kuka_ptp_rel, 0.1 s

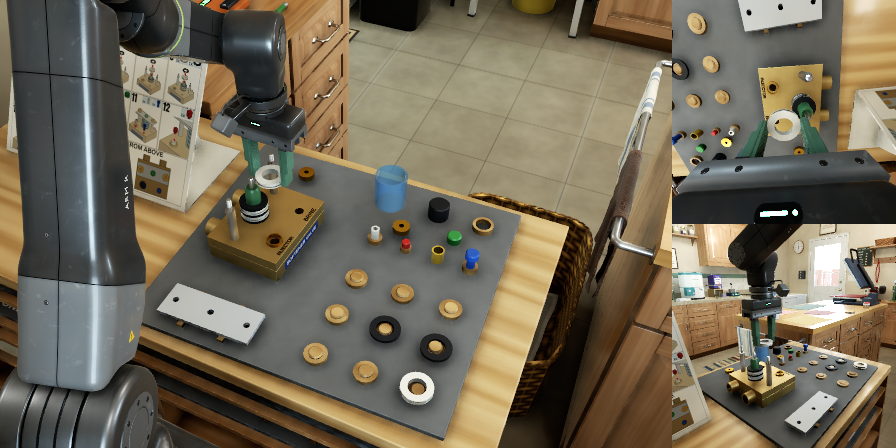R joints -17 37 87 0 56 18, 548 83 994, 0 -1 -100, 0 100 -1, 46. Torso joints 508. Base. Camera -120 -365 1677, 63 32 -71, 44 -90 -1

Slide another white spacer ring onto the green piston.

PTP_REL {A1 -1.19, A2 0.38, A3 -0.52, A4 0.00, A5 0.14, A6 1.18}
GRIP(40.0)
